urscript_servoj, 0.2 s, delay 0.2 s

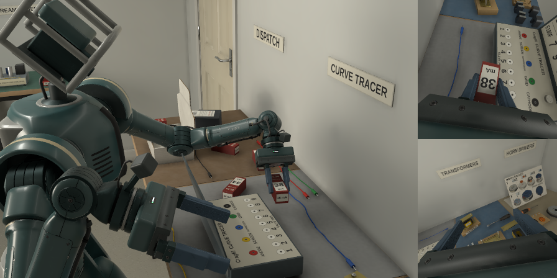R joints 8 54 47 131 -114 88 11, 407 -445 405, 93 0 -36, 0 -100 1, 110. L joints 45 33 -24 75 -100 92 -63, 556 218 120, 10 -63 -77, -99 -15 0, 37. Torso joints 399. Base. Camera 431 -998 785, -6 92 -38, 100 5 -3
servoj([0.1472, 0.9498, 0.8251, 2.2805, -1.9920, 1.5295, 0.2006]) # right
rq_move(0) # right
servoj([0.7873, 0.5838, -0.4275, 1.3024, -1.7479, 1.6000, -1.1016]) # left
rq_move(168) # left
set_torso([0.399])
set_base([0.000, 0.000, 0.0000])

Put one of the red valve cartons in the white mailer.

servoj([0.1487, 0.9522, 0.8245, 2.2797, -1.9913, 1.5304, 0.2025]) # right
servoj([0.5075, 0.8428, -0.1978, 1.7450, -1.6565, 1.5598, -0.7717]) # left
rq_move(172) # left
set_base([0.000, 0.000, -0.0001])
